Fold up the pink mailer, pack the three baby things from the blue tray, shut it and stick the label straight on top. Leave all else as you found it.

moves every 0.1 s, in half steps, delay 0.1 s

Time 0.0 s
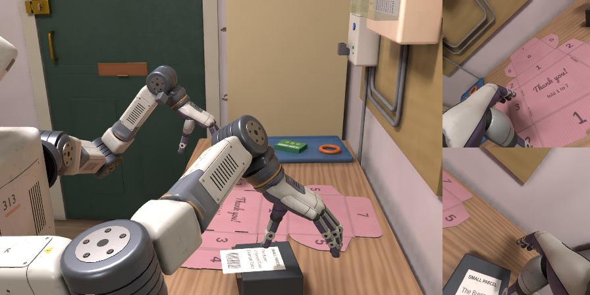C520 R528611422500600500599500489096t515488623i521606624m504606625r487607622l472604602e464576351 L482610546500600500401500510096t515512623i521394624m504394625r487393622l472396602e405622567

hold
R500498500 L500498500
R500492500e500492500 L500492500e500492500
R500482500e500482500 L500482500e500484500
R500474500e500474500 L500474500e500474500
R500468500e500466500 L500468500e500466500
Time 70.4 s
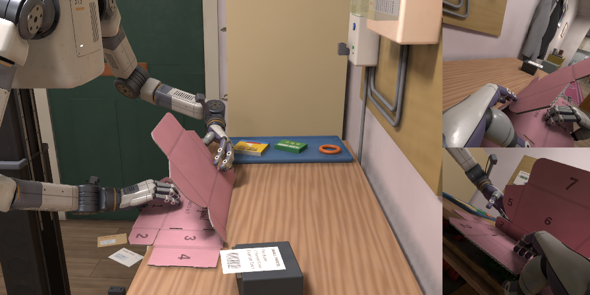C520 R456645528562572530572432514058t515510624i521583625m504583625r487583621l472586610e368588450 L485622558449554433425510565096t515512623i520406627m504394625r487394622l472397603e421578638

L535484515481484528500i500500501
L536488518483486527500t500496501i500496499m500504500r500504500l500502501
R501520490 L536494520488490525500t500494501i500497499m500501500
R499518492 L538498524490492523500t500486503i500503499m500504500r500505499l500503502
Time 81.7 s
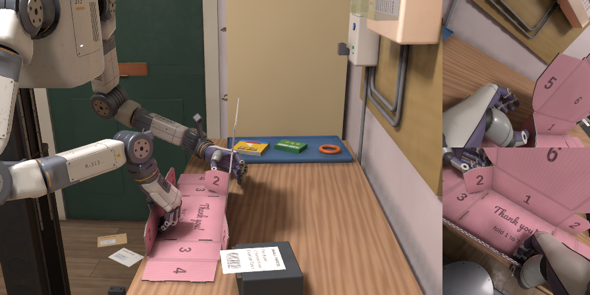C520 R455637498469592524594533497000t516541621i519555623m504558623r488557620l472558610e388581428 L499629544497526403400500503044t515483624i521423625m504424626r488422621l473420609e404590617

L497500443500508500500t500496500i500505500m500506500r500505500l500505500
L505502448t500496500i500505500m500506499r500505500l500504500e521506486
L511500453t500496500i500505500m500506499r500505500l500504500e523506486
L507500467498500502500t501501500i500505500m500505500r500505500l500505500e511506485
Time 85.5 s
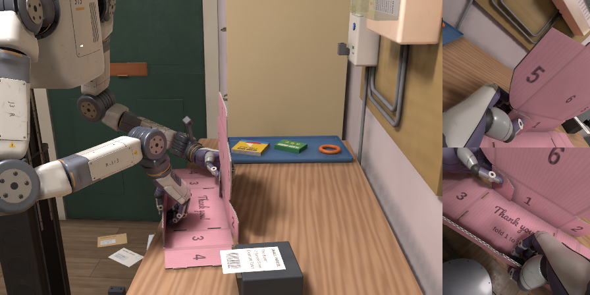C520 R459638507465592517593534512005t516535623i523555624m504553621r488553619l472557610e397586434 L495628545508521403400500492001t516463623i522447625m503446626r488446620l473443609e395591612

Rt500504499i499502501 Le480510452
Rt500501500i500503501 Lt500472487i497521490m502516491l500501500e478510438
R496514500502500502500t500499500m500507503 Le482510438
Ri500504501 Le486508438
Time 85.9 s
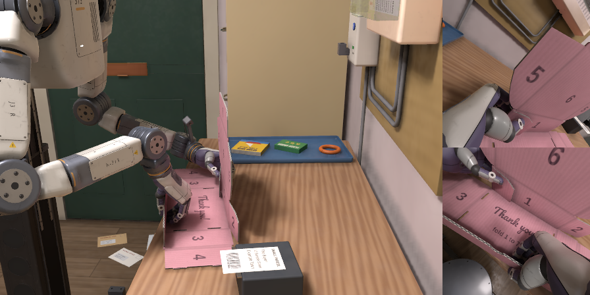C520 R460638507465592517593533513005t515535623i521555624m504553622r488551620l472557610e397586434 L495628545508521403400500492001t516463623i522447625m504447626r488446620l473443609e392593604

Rt500499500m500508503
Ri500504501
hold
Rt500501500
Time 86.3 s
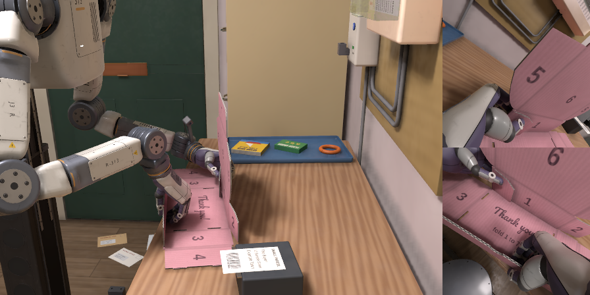C520 R460638507465592517594533513008t515532624i521556624m505554621r488551620l472557610e397586434 L495628545508521403400500492001t516463623i521447625m505447626r488446620l473444609e391594596

Rt500503499i500503501m499506503
R502500500500500500500i500502501
hold
Rt501502500m500505503
hold
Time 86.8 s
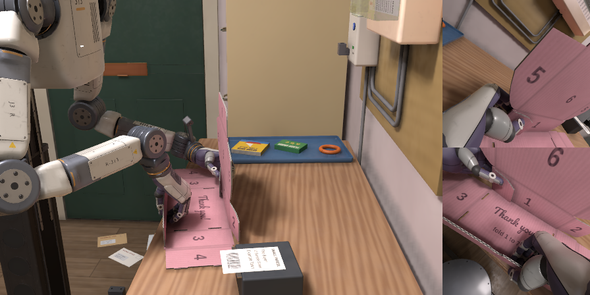C520 R459638507465592517594533513008t515534623i521557624m504556623r488552621l472557610e397586434 L495628545508521403400500492001t516463623i521447625m505447626r488446620l473444609e391594597

R500504500
R500500500500500500500
hold
hold
R502502500 Lt500472487i498521489m500516490r501504499l500501500
